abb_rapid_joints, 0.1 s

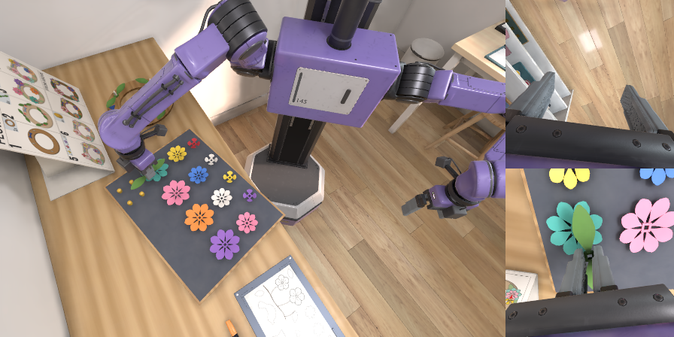R joints 140 -5 -45 105 56 -63 -18, 426 -481 62, 0 0 -100, 44 90 0, 14. L joints 140 79 48 124 64 112 -169, 402 328 89, 0 0 -100, -11 99 1, 94. Torso joints 623. Base. Camera 721 -151 739, -48 -3 -88, -17 98 6
T_ROB_R: MoveAbsJ [140.2,-5.3,-45.4,105.4,55.9,-63.1,-18.1], vmax, fine, tool0;
T_ROB_R: g_MoveTo 13.7;
T_ROB_L: MoveAbsJ [140.0,79.3,47.9,124.0,64.2,112.2,-168.9], vmax, fine, tool0;
T_ROB_L: g_MoveTo 94.0;
Set_torso [623.3];
Set_base [0.0,0.0,0.0];

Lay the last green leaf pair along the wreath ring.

T_ROB_R: MoveAbsJ [140.8,-3.2,-50.7,108.8,56.9,-62.3,-13.7], vmax, fine, tool0;
T_ROB_R: g_MoveTo 12.5;
Set_base [-0.1,0.0,0.0];
